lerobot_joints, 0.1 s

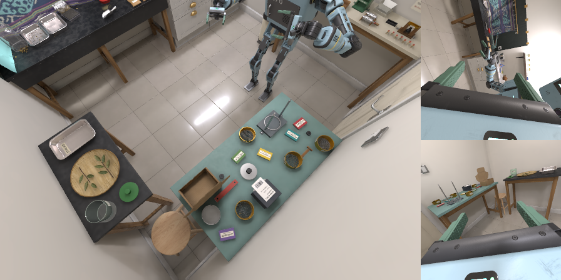R joints 3 32 16 122 92 -39 130, 463 -308 182, 81 58 -7, 58 -81 -1, 110. L joints 69 62 -35 120 -50 52 20, 421 150 379, 11 -97 -24, -44 -26 86, 110. Torso joints 470. Base. Camera 1428 607 1168, -25 -27 -93, -70 72 -2
{"right_j1.pos": 3.4, "right_j2.pos": 32.2, "right_j3.pos": 16.1, "right_j4.pos": 121.6, "right_j5.pos": 91.8, "right_j6.pos": -38.6, "right_j7.pos": 130.3, "right_grip.pos": 100, "left_j1.pos": 68.9, "left_j2.pos": 62.1, "left_j3.pos": -34.7, "left_j4.pos": 119.8, "left_j5.pos": -50.3, "left_j6.pos": 52.1, "left_j7.pos": 20.5, "left_grip.pos": 100, "t1.pos": 470.0, "forward.pos": 0.0, "left.pos": 0.0, "turn_left.pos": 0.0}

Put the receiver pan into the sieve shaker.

{"right_j1.pos": 3.4, "right_j2.pos": 32.2, "right_j3.pos": 16.1, "right_j4.pos": 121.6, "right_j5.pos": 91.8, "right_j6.pos": -38.6, "right_j7.pos": 130.3, "right_grip.pos": 100, "left_j1.pos": 73.2, "left_j2.pos": 67.1, "left_j3.pos": -36.9, "left_j4.pos": 121.2, "left_j5.pos": -60.0, "left_j6.pos": 59.2, "left_j7.pos": 11.6, "left_grip.pos": 100, "t1.pos": 470.2, "forward.pos": 0.0, "left.pos": 0.1, "turn_left.pos": 0.0}
